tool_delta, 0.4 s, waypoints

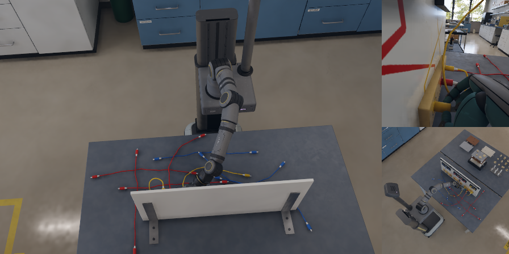R -76 1507 555, -10 76 -64, -99 1 17, 0, tips 8 31 88, 15 49 92, 6 38 52. Base. Camera 1574, -3 84 54, 100 3 0

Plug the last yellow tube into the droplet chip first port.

R498502497508500491499t510523485i507473478m500500501 B500500500
